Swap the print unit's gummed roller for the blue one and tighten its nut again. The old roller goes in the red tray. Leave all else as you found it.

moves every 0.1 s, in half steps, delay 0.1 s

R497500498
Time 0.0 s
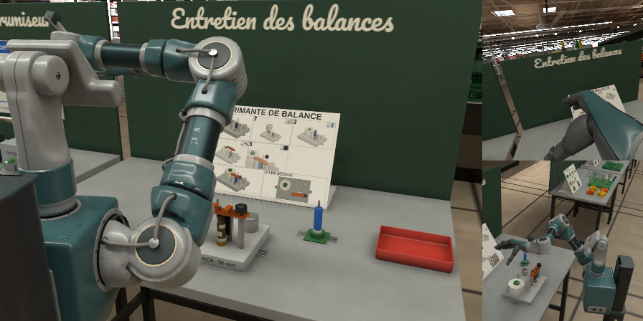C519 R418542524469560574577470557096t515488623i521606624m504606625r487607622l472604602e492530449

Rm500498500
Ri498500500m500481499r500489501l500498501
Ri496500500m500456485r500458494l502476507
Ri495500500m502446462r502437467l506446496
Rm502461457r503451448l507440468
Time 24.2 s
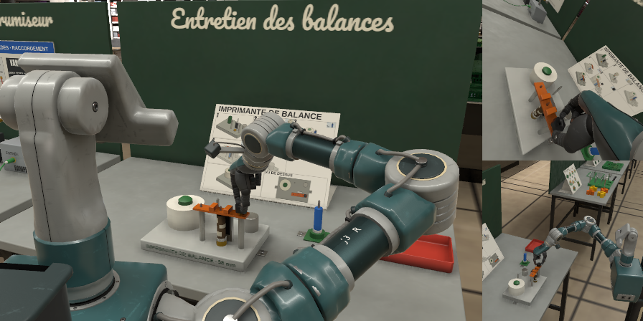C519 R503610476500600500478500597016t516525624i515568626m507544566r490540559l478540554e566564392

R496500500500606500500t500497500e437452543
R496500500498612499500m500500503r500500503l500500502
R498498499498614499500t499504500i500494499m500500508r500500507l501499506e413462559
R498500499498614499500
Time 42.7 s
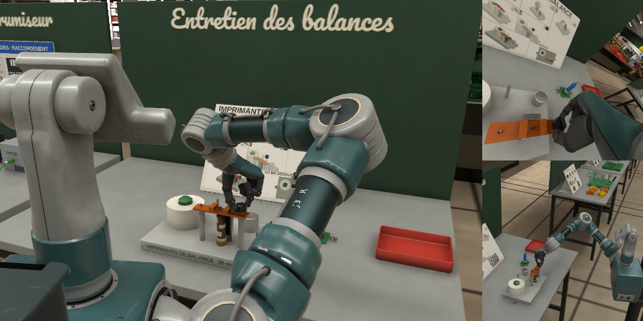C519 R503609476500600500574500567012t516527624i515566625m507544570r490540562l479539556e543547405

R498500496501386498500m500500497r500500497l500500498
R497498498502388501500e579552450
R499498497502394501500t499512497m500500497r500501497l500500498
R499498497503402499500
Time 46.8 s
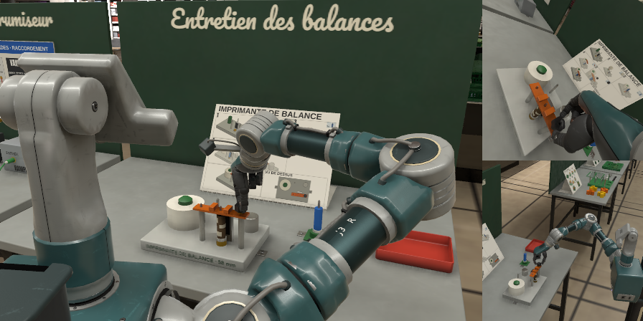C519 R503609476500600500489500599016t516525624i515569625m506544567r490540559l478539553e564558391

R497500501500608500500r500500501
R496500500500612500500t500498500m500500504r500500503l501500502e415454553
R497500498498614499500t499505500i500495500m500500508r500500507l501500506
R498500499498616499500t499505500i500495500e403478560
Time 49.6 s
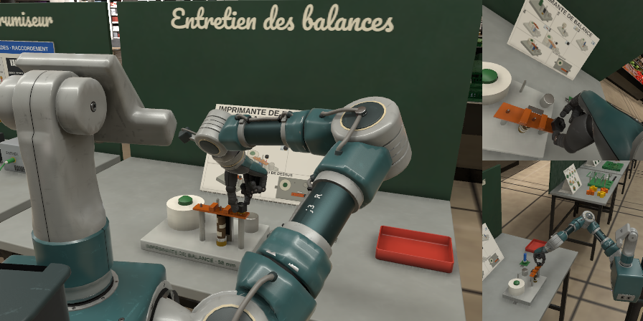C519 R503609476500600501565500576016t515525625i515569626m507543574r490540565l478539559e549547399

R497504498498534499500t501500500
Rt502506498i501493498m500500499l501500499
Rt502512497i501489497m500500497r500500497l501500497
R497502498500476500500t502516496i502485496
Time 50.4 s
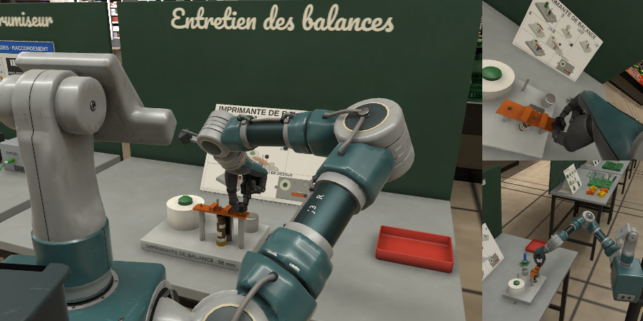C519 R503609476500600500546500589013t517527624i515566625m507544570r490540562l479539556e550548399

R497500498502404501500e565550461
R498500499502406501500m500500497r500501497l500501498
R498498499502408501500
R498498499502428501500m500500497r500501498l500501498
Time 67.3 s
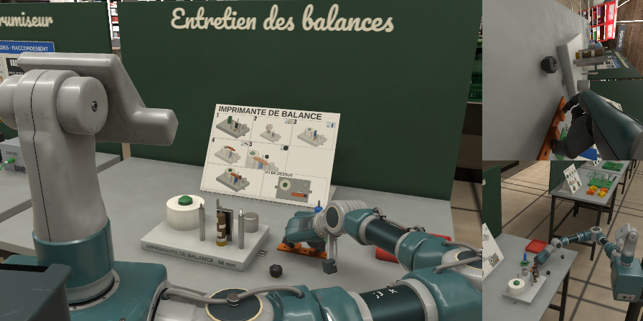C519 R542642482523576561406500535037t513511624i515580625m506545563r490543555l478542551e581592371

R493462493t502496500m500498507r500498506l501498505
R475444475t501498500i500503500m500498507r500499504l500499504
R456444453t501501500i500499499m500500506r501497504l500499503
R444448439m500501504r500498504l500500502
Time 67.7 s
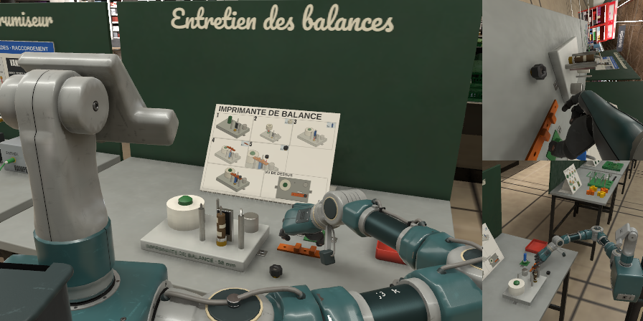C519 R538634479523576560406500535041t515508624i516585626m506543570r490542560l478540555e582590369

R437456432i499499500m500501503
R432460431r500500502l501500502
R429462436500500500500t500503500i500496500m500500501r500501503l501499503
R417468452501500498500t500509500i500491500e496484510
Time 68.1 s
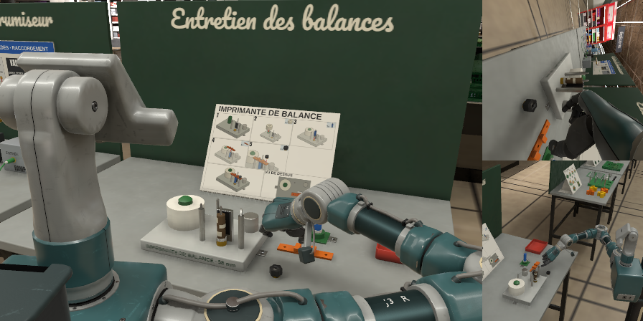C519 R526625465523576561406500535040t515509624i515584625m506544574r490540564l478540557e583588362

R407474472503500499500t500502500i500498500
R401484496506500499500t500508500i500493500m500500499r500500499l500500499
R401494515506500499500t500502500i500496500m500500501r500500499l500501500
R401500530506498499500t500503500i500495500m500500501r500499500
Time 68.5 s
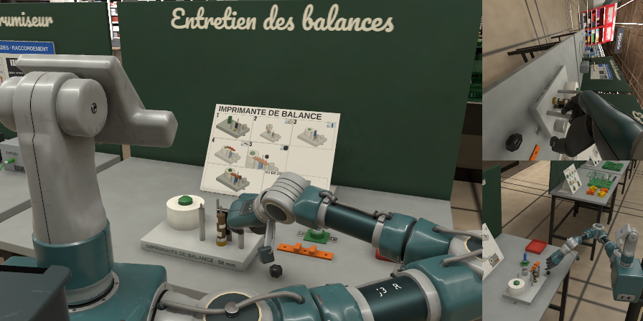C519 R507620461524574563407500536028t515516624i515576625m506544574r490540566l479539559e581585370

R407500536507498497500i500499500r500500501l500500501
R426502546507500497500t500508499i501491499m500500498r500500499l501500499
R450504556t500501500i500499500m500500499r500501500l501500500
R480504554503500499500t500504500i500497500e477498537
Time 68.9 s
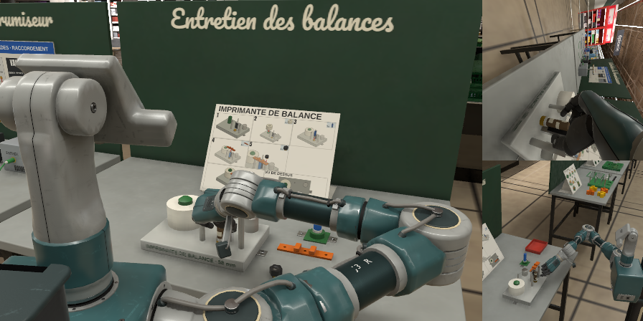C519 R489621470525571566407500536020t515521624i516570625m506544573r490540565l479539559e572584390

R503504544t500499500i500504500m500500501r500500501e491494514
R511500531i500503500e498498503
R509500523t500499500
R504498512
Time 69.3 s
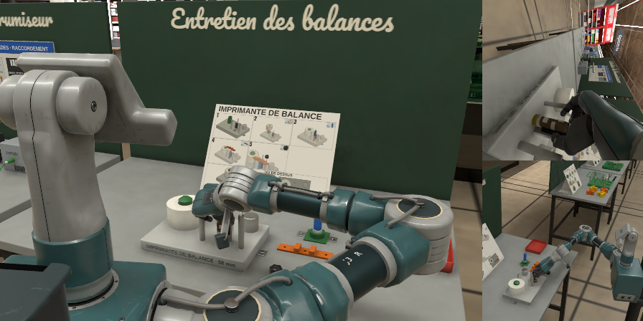C519 R490621479525571566407500536022t515521624i515573625m506543574r490540566l479539559e569583395

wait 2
Rt500502500i500498500
Rt500504500i500496500
Rt500504500
Rt500504500i500496500
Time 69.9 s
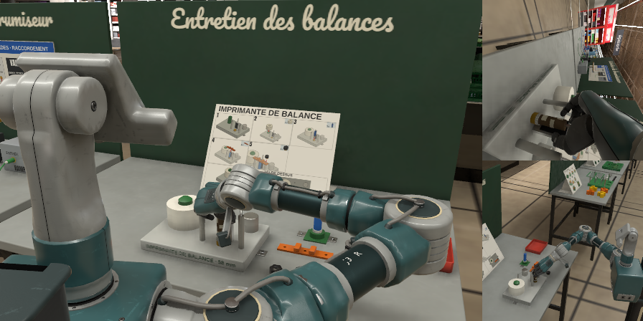C519 R490621481525570566406500535020t515522624i516572625m506543574r490540566l479539559e569584395

Ri500496500
Rt500503500i500496500
Rt500503500i500496500
Rt500503500i500496500
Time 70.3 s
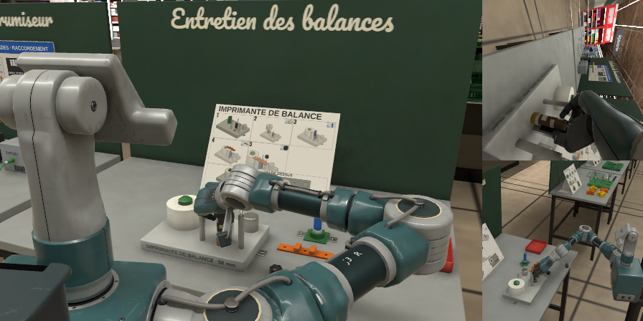C519 R490621481525570566406500535014t515526624i516567625m506543574r490540566l479539559e569584395

Rt500503500i500496500
Rt500503500i500496500
Rt499503500i500495500
Rt500503499i500496499
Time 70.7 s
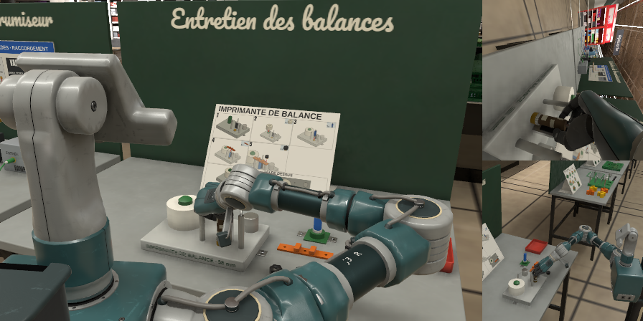C519 R490621481525570566406500535009t516529624i516563626m506543574r490540566l479539559e569584395

Rt501510497i502490496m500500497r500500497l500500498
Rt502516495i503485494
Rt501517494i502485494m500500497r500500497l500500497
Rt501517495i502484495m500500497r500500497
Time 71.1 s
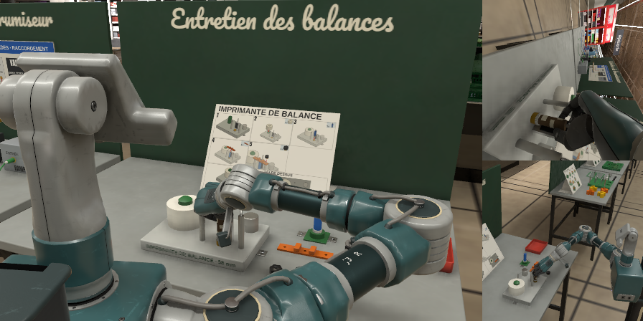C519 R490621481525570566406500535006t515530624i516561625m506544572r490540564l479540558e569584395

Ri502484494m500500497r500500497l501500498
Rt502517495i503483494m500500497r500500497l501501498
Rt502518494m500500497r500500497l500501498
Rm500500497l500500498
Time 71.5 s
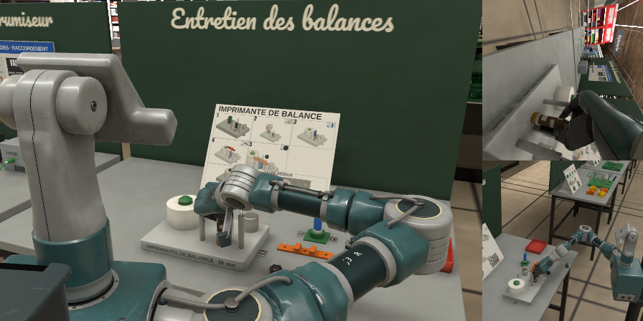C519 R490621481525570566406500535006t515531624i516561625m507544568r490540560l479540555e569584395

Ri503482493m500500497r500501497l500500498
Rm500500497l500501498
R497498498
hold
Rm500501499r499501499l500501499
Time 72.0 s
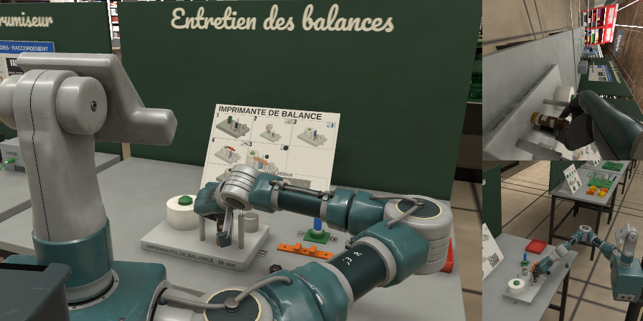C519 R490621481525570566406500535006t515531624i516561625m507544564r490541557l478541552e568584395

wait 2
R497486498r500502499
R496474495
R494472480
R491474461
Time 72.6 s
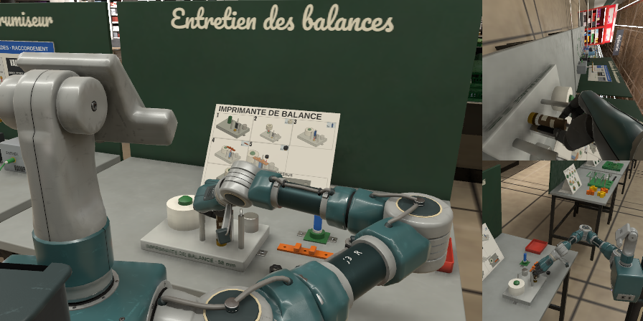C519 R490619480525570566406500535006t515531624i516561625m507545563r490543556l478542551e568582395

R503468443499506509500
R520460435497514517500
R545456443495520523500
R566456459496524526500
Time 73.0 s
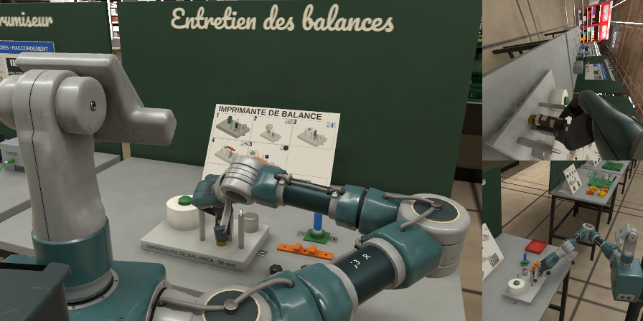C519 R491612470524572565408495540006t515531624i516561625m507545563r490543555l478542551e573581389

R580462475495524527500
R585466485495524527500
R587470493494526529500e526506422
R589474497494526529500
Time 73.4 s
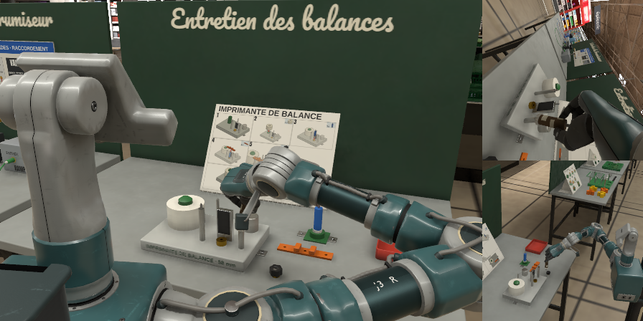C519 R507604463519579558419479555006t515531624i516561625m507545563r490543555l478542551e581583372

R592478501495524527500
R594482505495524527500
R593484509495526527500
R592488511495526527500
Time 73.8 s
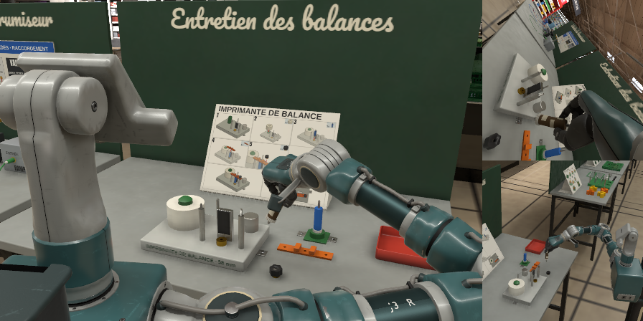C519 R527600464512585551437467570006t515531624i516561625m507545563r490543555l478542551e584585358

R591492513495524527500
R592494515496524528500
R594496516495526527500
R592498515495526527500
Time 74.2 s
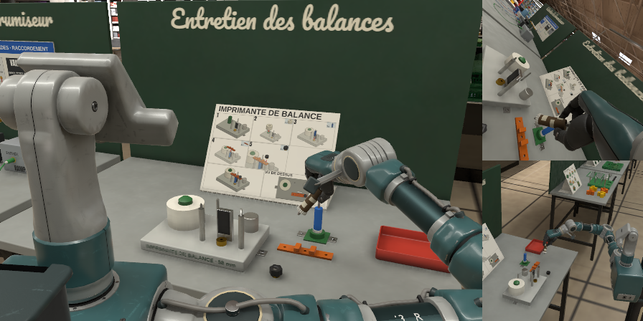C519 R547599467502589546459459581006t515531624i516561625m507545563r490543555l478542551e585587352

R591502517496526528500
R592506520496526528500
R590510522495524527500
R590512522496524526500
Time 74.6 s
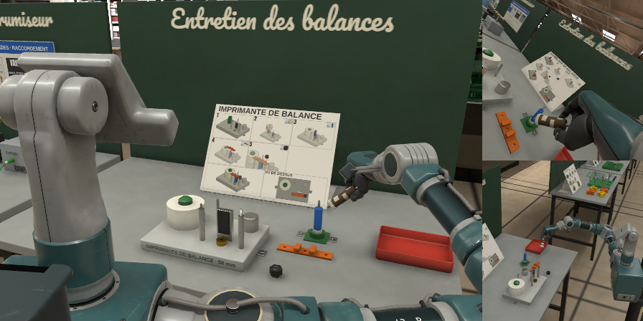C519 R567599471492590543484456588006t515531624i516561625m507545563r490543555l478542551e585588350

R589516520496526526500e497496517
R588518522495526527500e496492521
R585522523496526528500e498496529
R585530523496526528500
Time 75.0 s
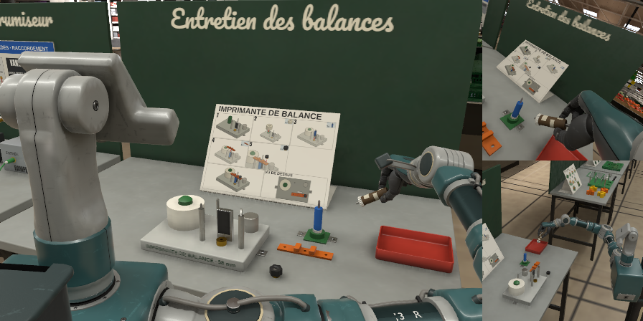C519 R586603476481589542509459591006t515531624i516561625m507545563r490543555l478542551e585587354

R580538522495524527500
R576544522496524526500
R567550521496524526500
R556552516497522524500
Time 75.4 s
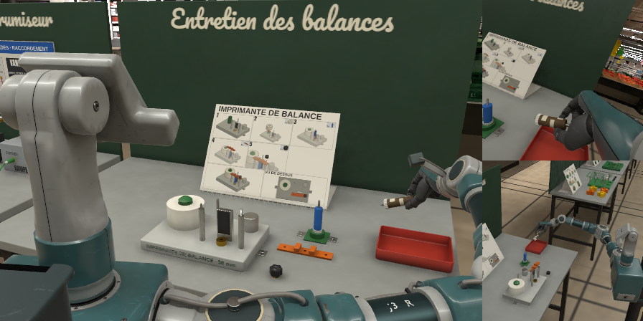C519 R603611481470585543533467589006t515531624i516561625m507545563r490543555l478542551e584588362

R540542511497518517500
R525530506498514511500
R511514502498508506500
hold
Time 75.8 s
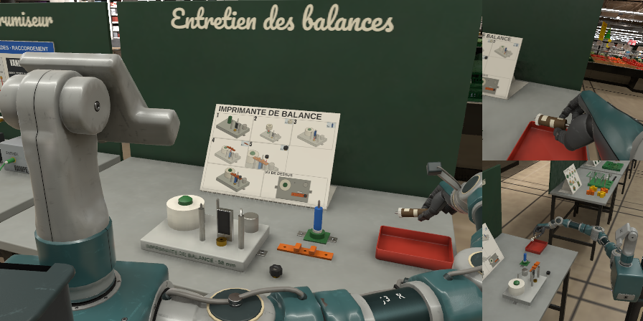C519 R613621484465582545549475584006t515531624i516561625m507545563r490543555l478542551e582591368

hold
hold
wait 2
R495496497
hold
